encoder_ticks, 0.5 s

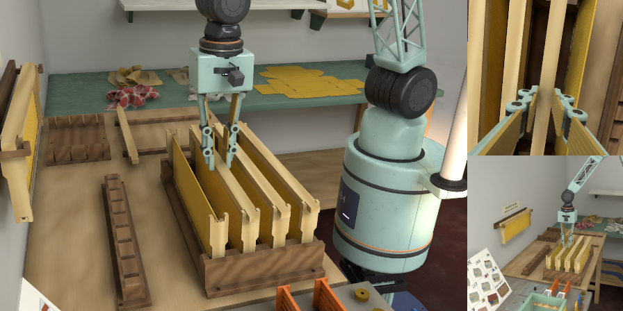R joints -17 18 127 0 35 101, 559 166 170, 0 0 -100, 100 10 0, 25. Torso joints 57. Base. Camera 743 1097 621, -21 -88 -42, -98 21 4
1851,2256,3490,2051,2445,3201,25,57,0,0,2048

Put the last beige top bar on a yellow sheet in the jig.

1851,2244,3482,2051,2465,3201,35,57,0,0,2048
